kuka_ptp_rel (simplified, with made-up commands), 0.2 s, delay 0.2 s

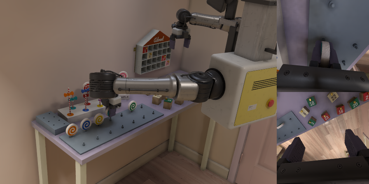R joints 113 20 -94 84 -69 96 -116, 544 -59 348, 0 0 -100, 0 -100 0, 94. L joints 97 72 -117 110 85 -70 -36, 440 418 54, 0 0 -100, -96 -28 0, 12. Torso joints 339. Base. Camera -728 986 764, 78 -48 -41, -50 -86 7

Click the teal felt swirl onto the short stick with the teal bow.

R: PTP_REL {A1 -0.08, A2 0.02, A3 -0.04, A4 0.07, A5 -0.07, A6 -0.09, A7 0.02}
L: PTP_REL {A1 3.48, A2 0.39, A3 2.71, A4 -1.17, A5 3.34, A6 -5.49, A7 -2.52}
L: GRIP(9.3)
SET_torso({t1 1.1})
